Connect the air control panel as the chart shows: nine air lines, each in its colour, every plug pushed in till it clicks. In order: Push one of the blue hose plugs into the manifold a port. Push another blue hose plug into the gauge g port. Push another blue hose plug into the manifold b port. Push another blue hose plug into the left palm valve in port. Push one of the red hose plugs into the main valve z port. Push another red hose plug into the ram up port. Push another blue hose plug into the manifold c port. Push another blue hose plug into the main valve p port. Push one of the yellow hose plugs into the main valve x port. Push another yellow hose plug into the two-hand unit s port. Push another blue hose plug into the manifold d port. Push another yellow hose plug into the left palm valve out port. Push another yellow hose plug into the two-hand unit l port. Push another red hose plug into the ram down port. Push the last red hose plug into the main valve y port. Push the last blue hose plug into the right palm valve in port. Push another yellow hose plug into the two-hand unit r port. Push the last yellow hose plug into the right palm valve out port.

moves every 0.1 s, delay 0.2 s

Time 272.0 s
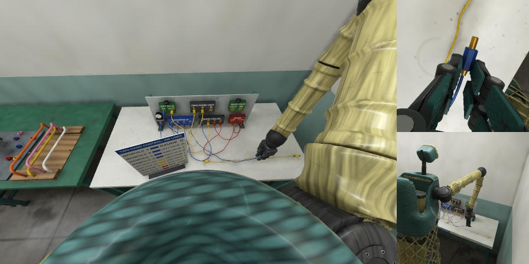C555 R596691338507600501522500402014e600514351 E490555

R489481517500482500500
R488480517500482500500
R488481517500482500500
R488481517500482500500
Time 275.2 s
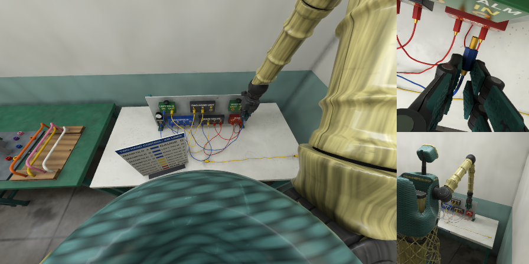C555 R570658388500600506600500504014e571488341 E490555

R499500509
R499500508
R499500507
R500499507
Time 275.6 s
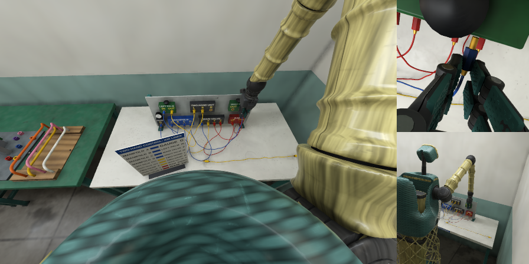C555 R569658393500600507600500504014e571489342 E490555

R500500505
hold
hold
R499499504
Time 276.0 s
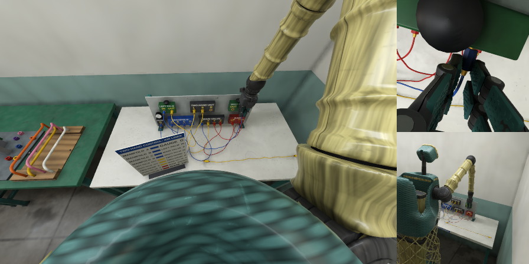C555 R569657395500600507600500504014e571490343 E490555

R499499506
R499499508
R499500510
R499500511
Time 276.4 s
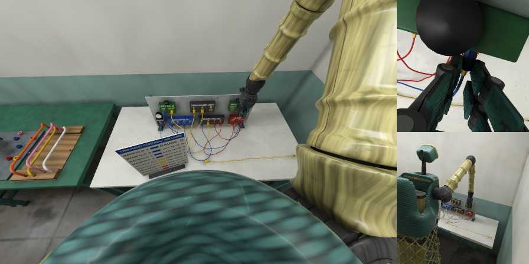C555 R569657396500600505600500504014e571490344 E490555

R500500512
hold
hold
R499500505
